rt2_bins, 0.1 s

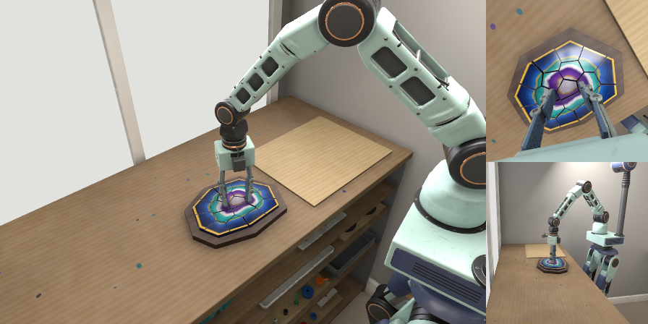R 526 120 50, -1 0 -100, -60 -80 1, 56. Base. Camera 41 708 754, 49 -63 -61, -79 -61 -1

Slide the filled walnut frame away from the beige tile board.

0 126 126 136 128 128 135 152 128 128 128
